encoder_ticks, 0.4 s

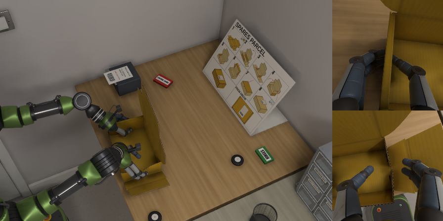R joints -8 -1 105 33 -66 92, 583 -120 846, 54 -8 -84, -16 -99 -1, 62, tips 0 -40 146, 12 40 146, -12 39 147. L joints -5 1 88 50 -56 57, 621 104 783, 70 -5 -71, -7 -100 0, 4, tips 0 10 143, 12 -11 145, -12 -12 145. Torso joints 616. Base. Camera 354 -854 2121, 26 57 -78, 91 -42 0
1962,2038,3248,2426,1301,3092,62,0,-40,146,12,40,146,-12,39,147,1990,2064,3047,2616,1412,2702,4,0,10,143,12,-11,145,-12,-12,145,616,0,0,2048

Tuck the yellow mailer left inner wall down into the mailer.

2175,2040,3341,2621,1015,2981,69,0,-43,146,12,43,146,-12,42,147,1990,2066,3033,2626,1421,2687,0,0,1,139,12,-4,142,-12,-4,142,615,0,0,2048
